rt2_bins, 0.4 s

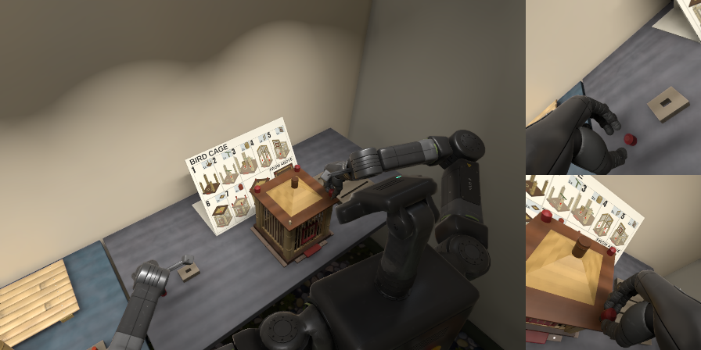R 413 -137 235, 0 0 -100, 100 -8 0, 13, tips 15 31 124, 23 59 125, 6 59 125, -10 43 56, -22 42 51. L 430 440 67, -1 0 -100, -99 -17 1, 27, tips 15 -26 124, 23 -67 125, 6 -68 126, -10 -40 66, -21 -39 59. Base. Camera -188 357 1013, 67 -29 -68, -42 -91 -2

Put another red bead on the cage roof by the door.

0 128 129 128 128 128 128 254 128 128 128 128 128 128 128 128 128 128 128 128 128 128 128 128 128 127 127 128 129 184 128 128 128 128 128 128 128 128 128 128 128 128 128 128 128 128 128 128
